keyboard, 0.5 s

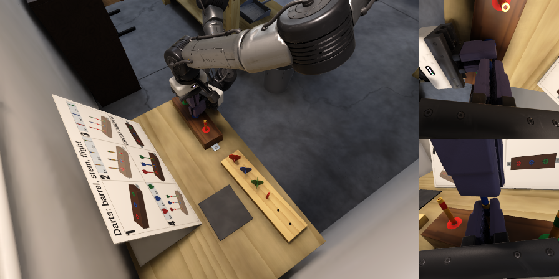R -91 633 491, -60 0 -80, -80 0 60, 7. L -92 583 491, 0 100 0, -82 0 -57, 5. Camera 702, -6 86 51, 100 6 0

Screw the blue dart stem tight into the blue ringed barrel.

R> x7 L> e38 x5
